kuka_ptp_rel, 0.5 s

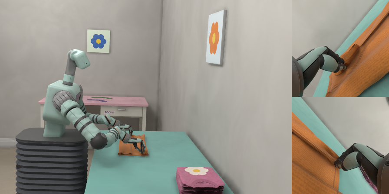R joints 51 37 -66 109 17 -98 114, 544 -94 22, 45 -7 -89, 89 -4 45, 0, tips 10 33 104, 17 33 102, 4 40 105. L joints 9 48 -27 128 6 -67 76, 473 244 29, 45 3 -89, -89 4 -45, 0, tips 13 -33 105, 18 -43 106, 4 -39 104. Torso joints 193. Base. Camera 408 -2089 656, 7 99 -14, 100 -7 4

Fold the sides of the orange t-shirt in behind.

R: PTP_REL {A1 -0.58, A2 0.07, A3 0.47, A4 1.38, A5 0.32, A6 -1.29, A7 -0.09}
R: GRIP(34.1)
R: SET_thumb({thumb_x -5.3, thumb_y -52.9, thumb_z 21.4})
R: SET_index({index_x 3.9, index_y 45.8, index_z 15.0})
R: SET_middle({middle_x -0.9, middle_y 36.2, middle_z 8.3})
L: PTP_REL {A1 -0.22, A2 0.24, A3 0.35, A4 0.75, A5 0.55, A6 -0.54, A7 -0.06}
L: GRIP(34.6)
L: SET_thumb({thumb_x -6.1, thumb_y 55.7, thumb_z 22.5})
L: SET_index({index_x 3.5, index_y -47.0, index_z 15.0})
L: SET_middle({middle_x -0.7, middle_y -33.4, middle_z 6.7})
